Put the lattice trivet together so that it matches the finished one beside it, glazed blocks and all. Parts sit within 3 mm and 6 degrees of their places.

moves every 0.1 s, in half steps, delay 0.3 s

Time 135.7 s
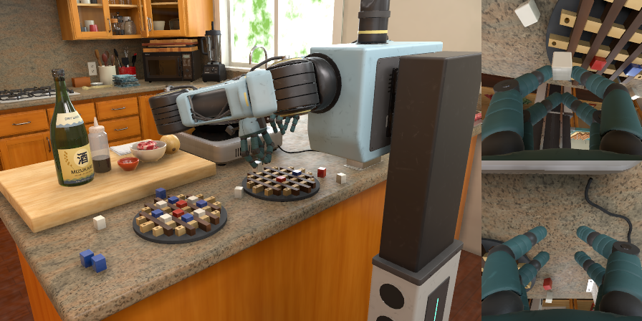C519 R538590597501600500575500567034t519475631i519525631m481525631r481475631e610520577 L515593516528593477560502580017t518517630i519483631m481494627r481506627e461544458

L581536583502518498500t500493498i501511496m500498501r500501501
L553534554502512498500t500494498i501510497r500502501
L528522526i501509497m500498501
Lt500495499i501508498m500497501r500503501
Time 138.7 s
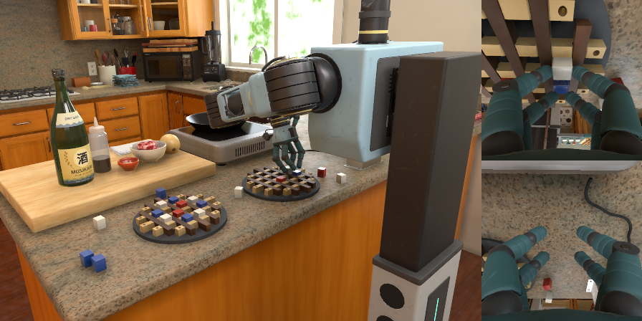C519 R538590597500600499575500567034t519475631i519525631m481525631r481475631e610520577 L538607541522594475573501568021t518519631i519482631m481487630r481513630e488548488

L463428474500488502500m500496501
L428434457501476504500
L396450438503466507500
L374468425503456507500r500501500
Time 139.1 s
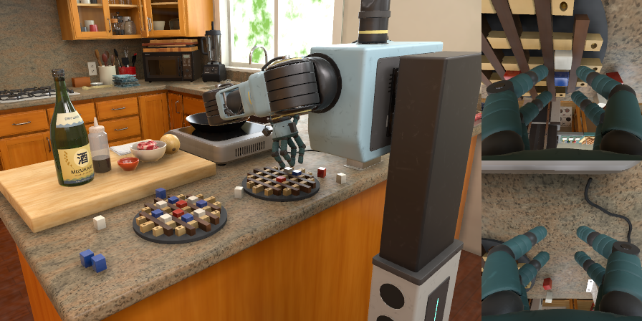C519 R538590597500600499575500567034t519475631i519525631m481525631r481475631e610520577 L537602540522594475573501569032t518524631i519476631m481479631r481522631e486546488

L364476419503452507500
L363480417503452507500
L365482417501452506500
L365486417501452504500
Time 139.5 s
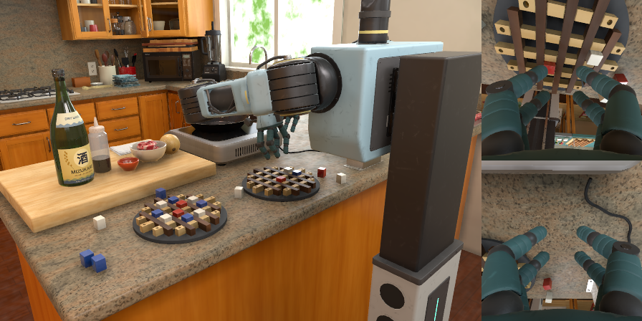C519 R538590597500600499575500567034t519475631i519525631m481525631r481475631e610520577 L522592532523595482559501581033t518524631i519476631m481477631r481523631e471542475

L362490419502452502500
L362496419502452500500
L360500419502450500500
L362504419502450500500
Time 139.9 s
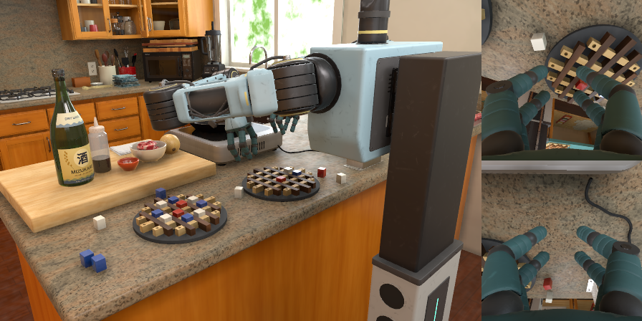C519 R538590597500600499575500567034t519475631i519525631m481525631r481475631e610520577 L498589519524597491533500594033t518524631i519476631m481477631r481524631e458540452

L364510419502452500500
L364514419502452498500e512482407
L364518419503452496500
L366524420503452496500
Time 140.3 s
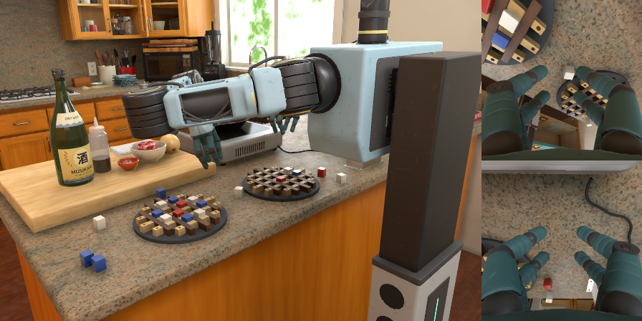C519 R537590597500600499575500567034t519475631i519525631m481525631r481475631e610520577 L474588506526597501503498600033t518524631i519476631m481477631r481524631e455538428

L366528422503452494500
L368530422501454494500
L368532422501454494500
L370534422501454492500
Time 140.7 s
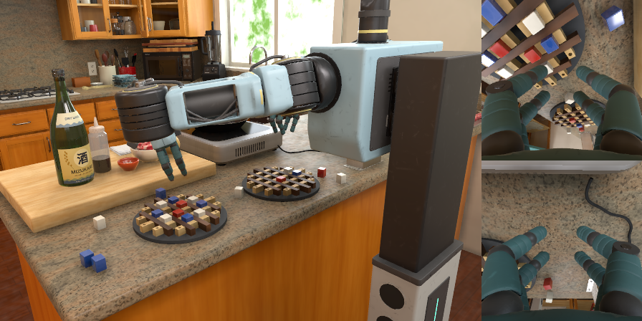C519 R537590596500600499575500567034t519475631i519525631m481525631r481475631e610520577 L453591494527596509478497598033t518524631i519476631m481477631r481524631e457535413

L372534424503454492500
L390538435501460492500
L418540452501470494500
L452534471500482498500
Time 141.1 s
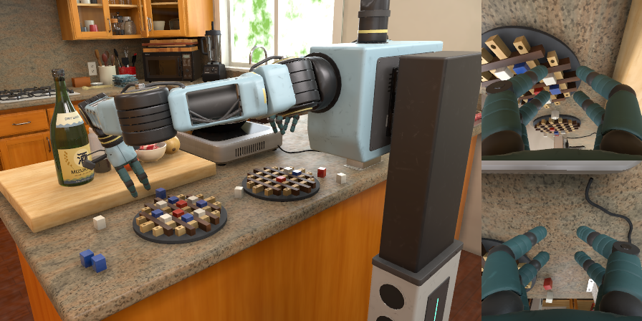C519 R537590596501600500575500567034t519475631i519525631m481525631r481475631e610520577 L426597479528594519448498586033t518524631i519476631m481477631r481524631e459536409

hold
hold
hold
hold
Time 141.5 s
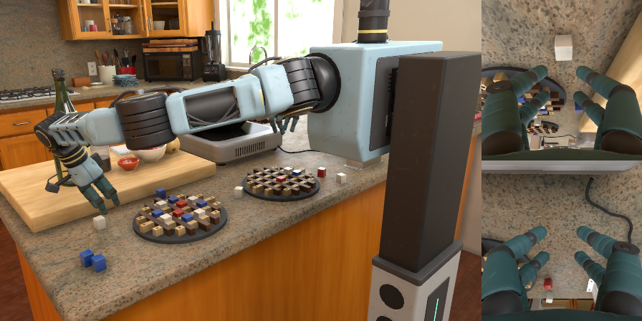C519 R537590596501600500575500567034t519475631i519525631m481525631r481475631e610520577 L410603470529592526433500574033t518524631i519476631m481477631r481524631e457539414

L504512503498498500500
L503524505498496500500
L505530505
L506528503
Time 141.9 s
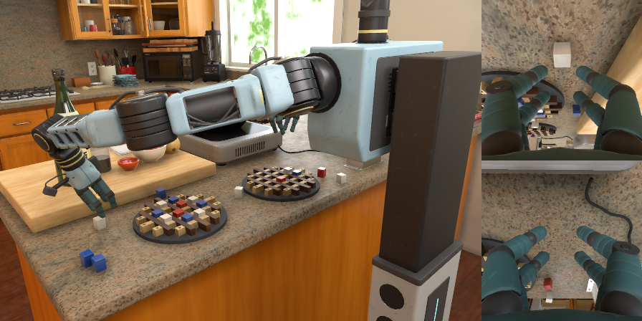C519 R537590596501600500575500567034t519475631i519525631m481525631r481475631e610520577 L409605469527593526432500573033t518524631i519476631m481477631r481524631e457539414

L504518501500498502500
hold
hold
hold
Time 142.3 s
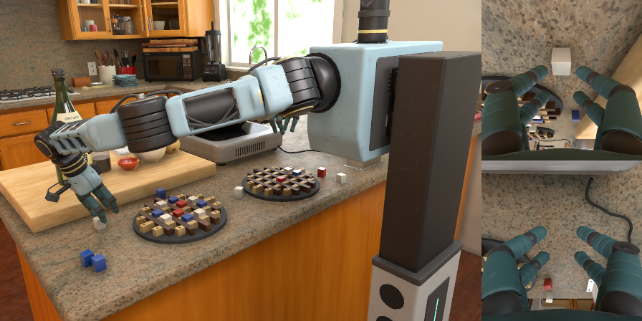C519 R537590596501600499575500567034t519475631i519525631m481525631r481475631e610520577 L409609470527593526430501572033t518524631i519476631m481477631r481524631e457541415

Lt500495500i500506500m500505500r500496500
hold
Lt500495500m500505500r500496500
Lt500495500i500505500m500505500r500496500
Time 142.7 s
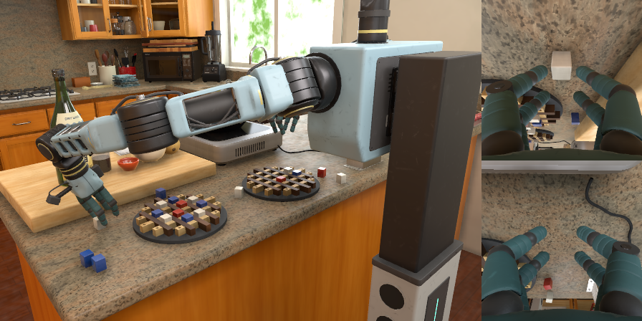C519 R537590596501600500575500567034t519475631i519525631m481525631r481475631e610520577 L409611470527593526430500571032t518524631i519476631m481477631r481524631e457541415

Lr500496500
Lt500497499i500506498m500505498r500496499
Lt500492497i500515494m500513495r500488496
Lt500487494i500522490m500519491r500482492
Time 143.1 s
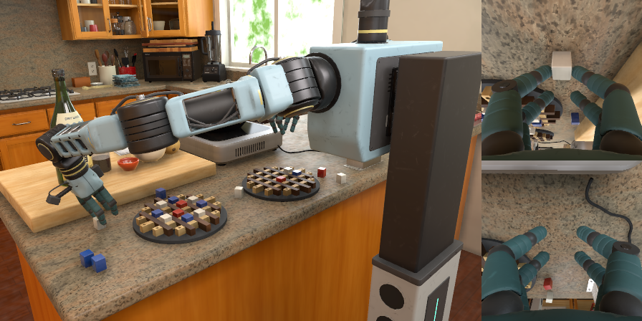C519 R537590596501600499575500567034t519475631i519525631m481525631r481475631e610520577 L409611470527593526430500571020t518518631i519481632m481483631r481519631e457541415

L504496499t500488495i500519492m500515493r500485494
L504486499t500488496m500509497
L506472501t500490496i500518493m500505498r500495498
L523448509t500490497i500517494m500504499r500496499
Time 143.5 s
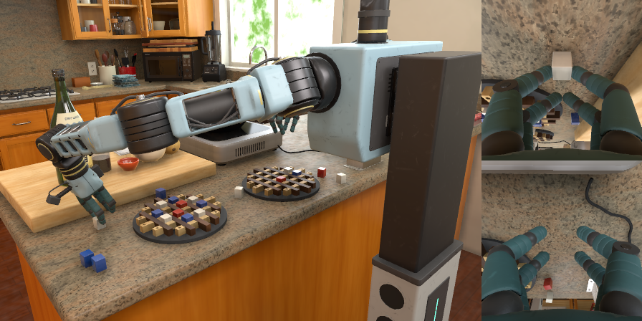C519 R537590596501600499575500567034t519475631i519525631m481525631r481475631e610520577 L409611470527593526430500571017t518517630i519483631m481495626r481507627e457541415

L549428521t500491497i500516494m500503499r500497499
L587426537i500515494
L620438550500502498500t500492497i500514495m500502499r500498499
L641452559t500493498i500513496m500501500r500499500
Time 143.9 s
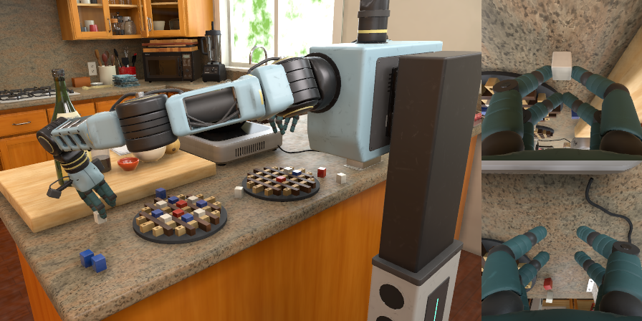C519 R537590596501600499575500567034t519475631i519525631m481525631r481475631e610520577 L411605471526593526430500571017t518517630i519483631m481495627r481508627e458539413

L648460564i500512496m500501500
L650466565m500499500r500499500
L652472567502502498500t500494498i500511496r500501500
L652478565i500510496m500499500e495498509
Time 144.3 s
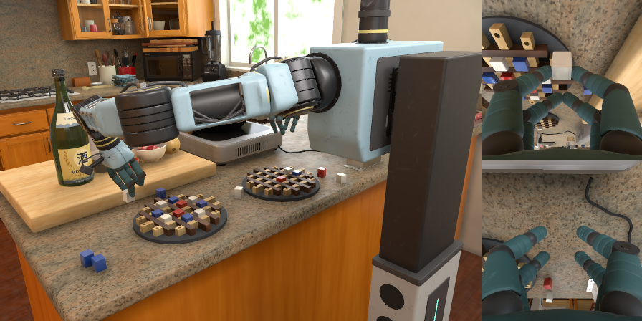C519 R537590596501600499575500567034t519475631i519525631m481525631r481475631e610520577 L430595479526593525430500572017t518517630i519483631m481494628r481508628e460534404

L654484565i500510497m500499501e488502527
L654492565501502496500e482506540
L654500565i500511496m500501500r500499500e479520558
L654508565500504498500e477528575
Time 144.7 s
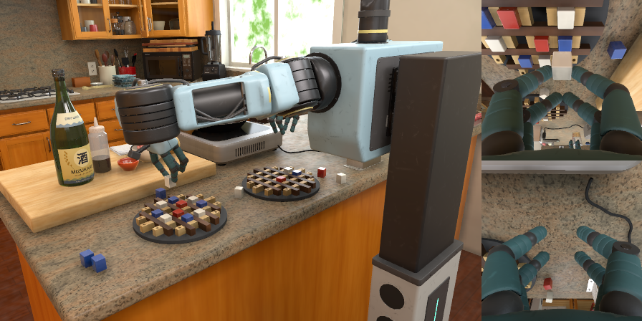C519 R537590596501600499575500567034t519475631i519525631m481525631r481475631e610520577 L456590491526593526431499572018t518517631i519483631m481493628r481509628e461533402

L654514565m500501499e477530590
L652520565r500501500
L652524565i500510496m500499500
L650528565502502498500
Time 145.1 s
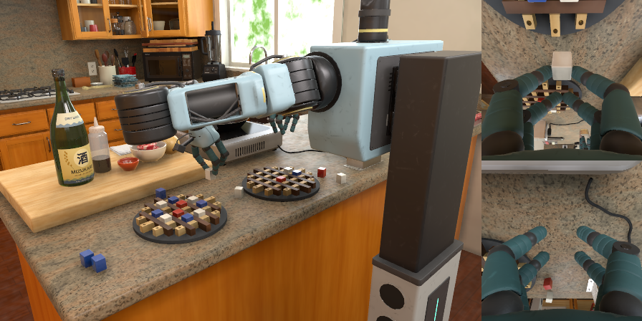C519 R537590597501600500575500567034t519475631i519525631m481525631r481475631e610519577 L479591501527593525431500573018t518517631i519483631m481493628r481509628e458535410

L646530562
L624534553t500493498i500512496m500501500r500498500
L595538538m500502499r500498499
L556528520t500492498i500513496r500497499
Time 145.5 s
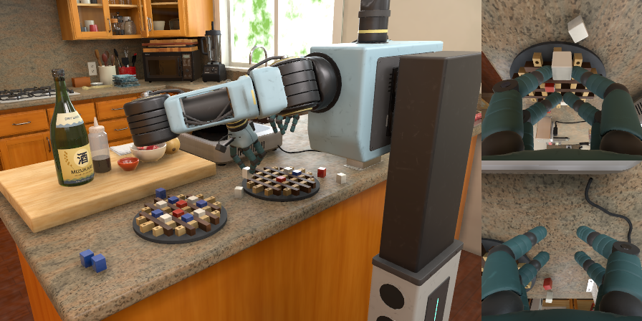C519 R537590597501600500575500567034t519475631i519525631m481525631r481475631e610520577 L508595513527593525432500574018t518517631i519483631m481493628r481510628e456542430

L527516508t500493498r500499499
Li500512496m500501500
Lt500494498i500511496m500499500r500501500
Li500510497m500499501r500501501
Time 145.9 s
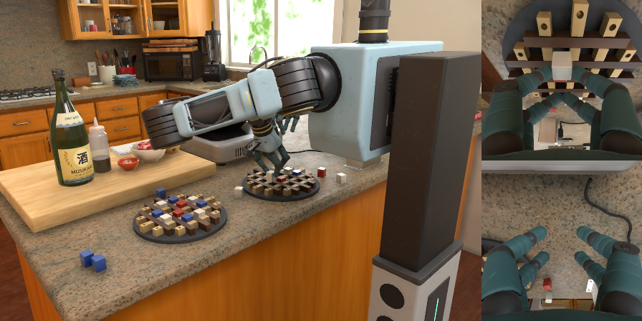C519 R538590597500600499575500567034t519475631i519525631m481525631r481475631e610519577 L523601520527593525432500574017t518517631i519483631m481494628r481508628e459549447

Li500509497m500498501r500502501
Lt500495499
L501500496
L499500496
Li500508497m500499500r500501500
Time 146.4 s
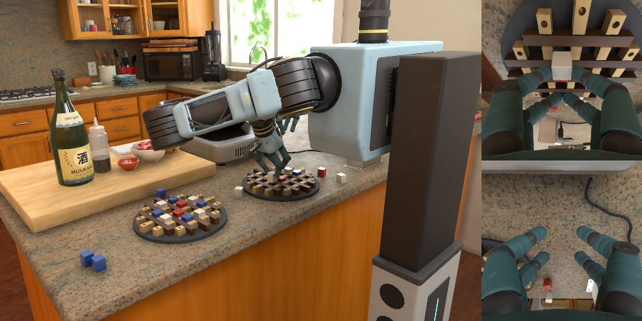C519 R538590597500600499575500567034t519475631i519525631m481525631r481475631e610520577 L523601520528593525432500574018t518517631i519483631m481493628r481510628e459550447

Lt500496499i500507498m500498501r500502501
Li500506498m500497501r500503501
hold
hold
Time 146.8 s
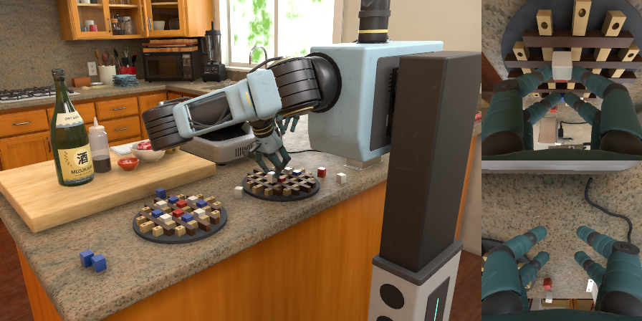C519 R538590597501600499575500567034t519475631i519525631m481525631r481475631e610520577 L523602520528593525432500574018t518517631i519483631m481491629r481511629e459550447

L502502498498500502500
L504504499495502505500
L506508499493502507500i500507498m500501500r500499500
L504510499495502507500t500495498
L502512500
L500514498
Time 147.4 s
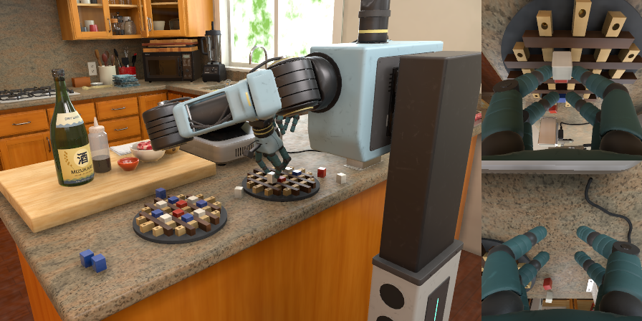C519 R538590597501600499575500567034t519475631i519525631m481525631r481475631e610520577 L523602520527593524433500574018t518518631i519483631m481489629r481513629e460550448

L500514498
L501514496i500508497
L502514498i500509497
L502512498r500499500
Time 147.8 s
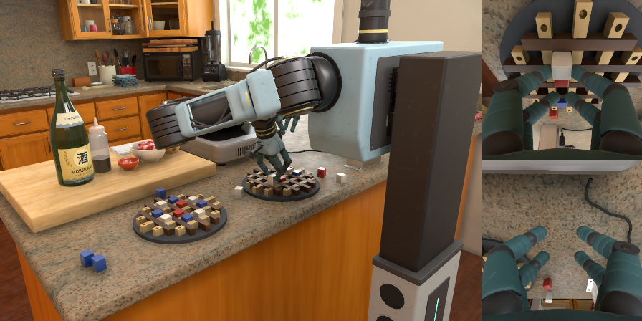C519 R538590597500600499575500567034t519475631i519525631m481525631r481475631e610520577 L524604520524595522433500574018t518517631i519483632m481490629r481512629e460550450

L500508498m500501499
hold
hold
Lt500497499i500505499
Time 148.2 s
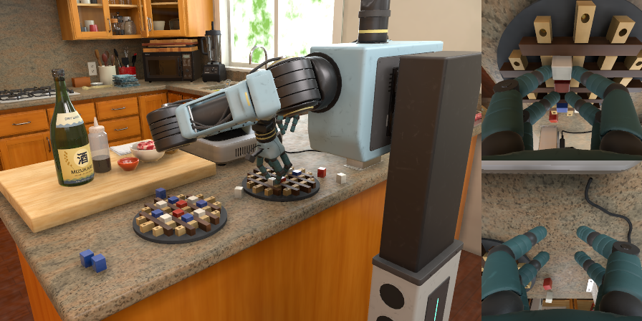C519 R538590597500600499575500567034t519475631i519525631m481525631r481475631e610520577 L524607520524595522433500575018t518517631i519483631m481490629r481512629e461551450

L498500498t500499500i500501500m500499501
L500498498t500502500i500498500m500497501r500502500
L500494498t500504500i500496500m500495501r500505500
L500478498t500507500i500493500m500489501r500509501
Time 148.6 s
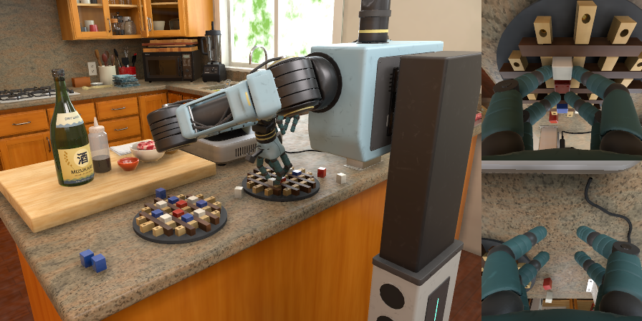C519 R538590597500600499575500567034t519475631i519525631m481525631r481475631e610520577 L524607520524595522433500575018t518518631i519483631m481491628r481511629e461551450

L496460497500502500500m500489501r500510501
L475442494500512502500t500502500m500490501r500508501
L445436490497526504500m500494501r500505501
L401454485497544506500r500503501
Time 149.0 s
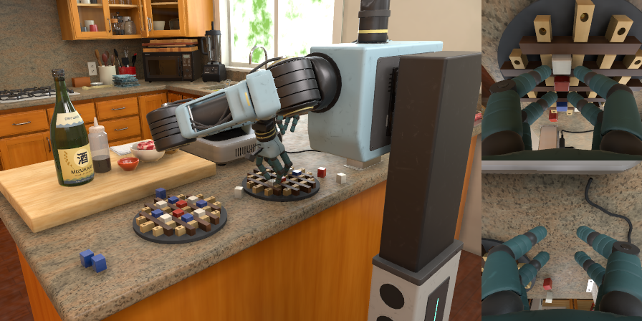C519 R538590597501600499575500567034t519475631i519525631m481525631r481475631e610520577 L524605520524595522433500574028t518523631i519478631m481485630r481517630e461551450

L367482482495560505500m500498501
L345502479495570505500
L340510476495574503500r500501500
L338512476498576502500
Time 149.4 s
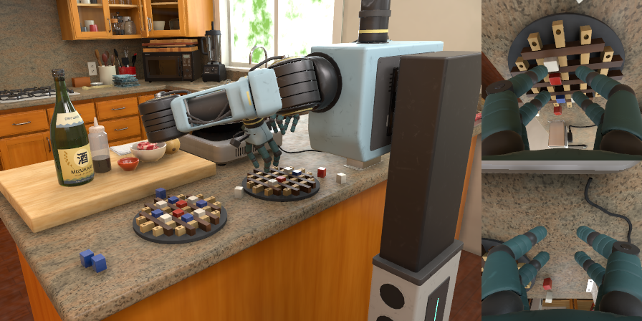C519 R538590597500600499575500567034t519475631i519525631m481525631r481475631e610520577 L512596519525595516447499585032t518524631i519476631m481477631r481523631e458545446

L340514476498576500500
L339514478497574495500
L340514476497574493500
L339514478497574492500
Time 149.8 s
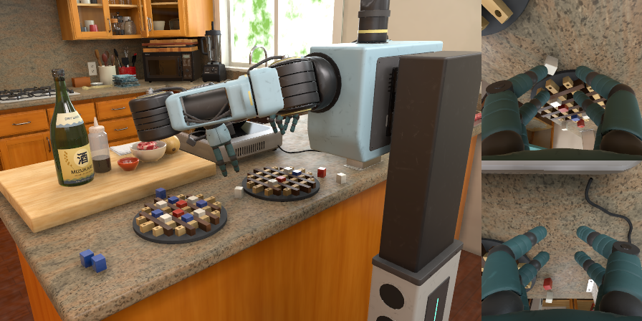C519 R537590597500600499575500567034t519475631i519525631m481525631r481475631e610520577 L488597515528596504483501599032t518524631i519476631m481476631r481524631e456542438

L344516477499572492500
L369524481499562492500
L403530484499546494500
L445524490498528498500
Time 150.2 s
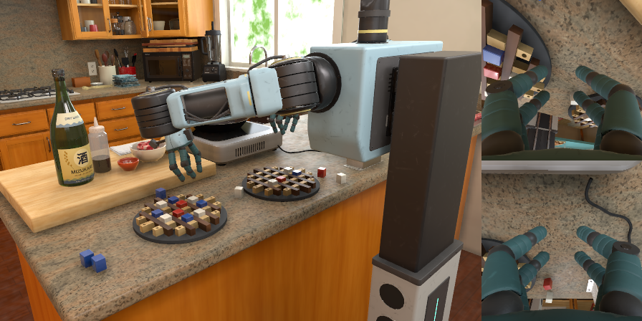C519 R537590597500600500575500567034t519475631i519525631m481525631r481475631e610519577 L456600511531594488533501594032t518524631i519476631m481476631r481524631e456541442

hold
hold
hold
hold
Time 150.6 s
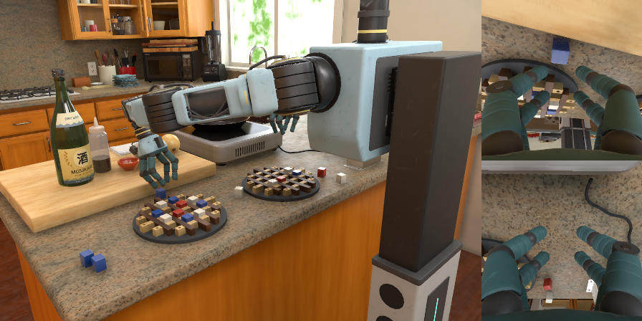C519 R537590597501600499575500567034t519475631i519525631m481525631r481475631e610519577 L440604509532592479556499583032t518524631i519476631m481476631r481524631e459541453

L503508496500508500500
L503514496500516500500
L503520496500518500500
L503522496500516502500
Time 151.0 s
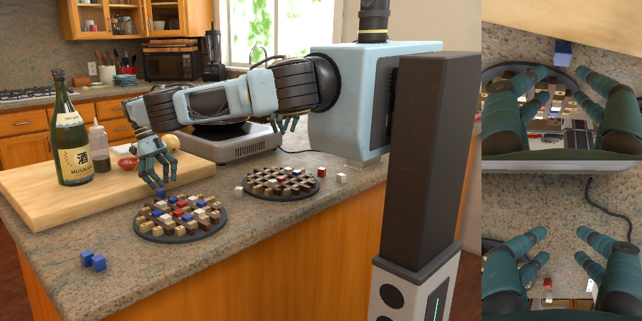C519 R538590597501600499575500567034t519475631i519525631m481525631r481475631e610519577 L440604509531593479557500582032t518524631i519476631m481476631r481524631e459542454

L503524496500510502500
L503522496
L502516498
L502508498502502500500
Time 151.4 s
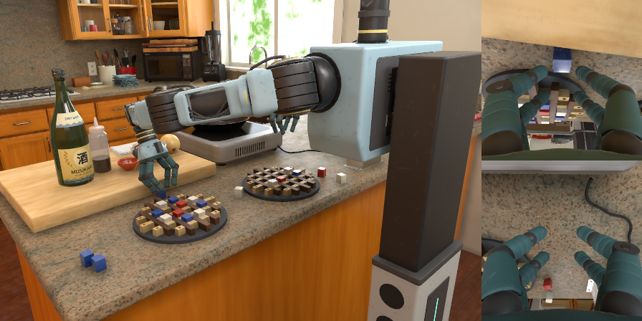C519 R537590597501600499575500567034t519475631i519525631m481525631r481475631e610519577 L440608509529593476565500576032t518524631i519476631m481476631r481524631e460543455

hold
L503498496
hold
hold
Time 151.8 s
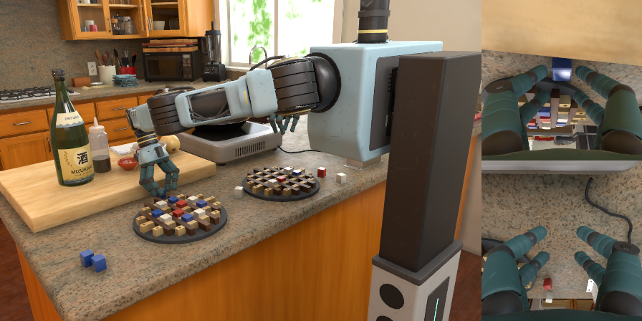C519 R537590597501600499575500567034t519475631i519525631m481525631r481475631e610519577 L440611509528593475566500575032t518524631i519476631m481476631r481524631e460544456

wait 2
Lt500495500i500506500m500506500r500495500
hold
Lt500495500i500506500
Lt500495500i500505500m500505500r500496500
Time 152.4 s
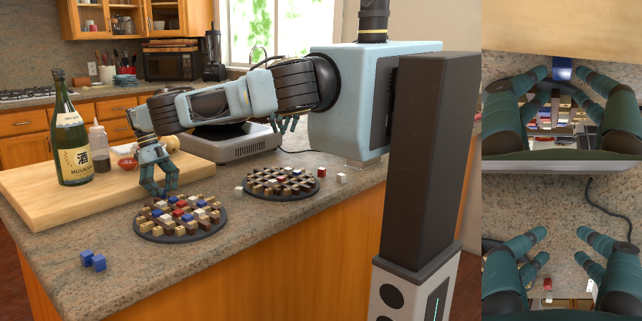C519 R537590597501600499575500567034t519475631i519525631m481525631r481475631e610519577 L440611509528593476566500575032t518524631i519476631m481476631r481524631e460544455

Lt500498500i500504499m500503499
Lt500493497i500512495m500512495r500489496
Lt500488495i500521491m500519492r500482493
Lt500487494r500483492
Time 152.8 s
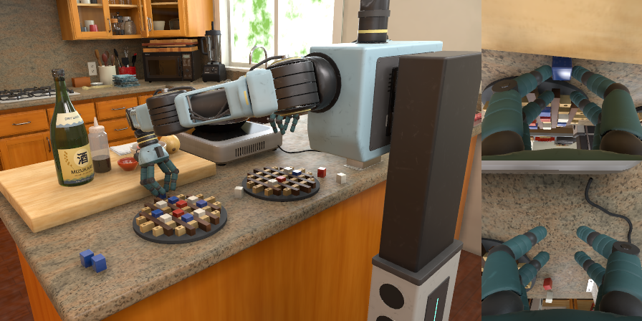C519 R537590597501600499575500567034t519475631i519525631m481525631r481475631e610519577 L440611509528593476566500575020t518518631i519482632m481483631r481518631e460544455

L502492498t500488495r500489495
L502482498t500489496i500518493m500505498r500494498
L512462498t500490497i500517494r500495499
L533440499i500516494m500504499r500496499
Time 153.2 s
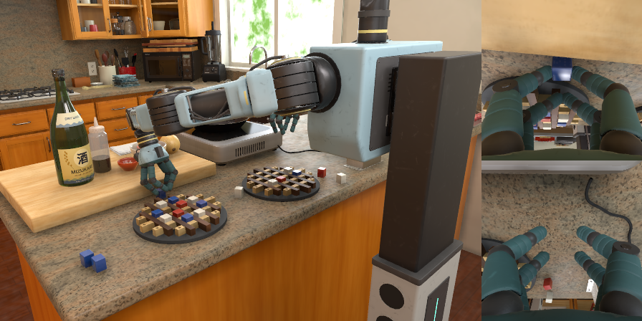C519 R537590597501600499575500567034t519475631i519525631m481525631r481475631e610519577 L440611509528593476566500575017t518516630i519483631m481495627r481507627e460544455

L564430501500502500500t500491497
L604440505i500514495m500503499r500497499e486476470
L633454505500504500500t500492498i500513496m500501500r500499500e490484474
L649466506500504498500t500493498i500511496m500499500r500501500
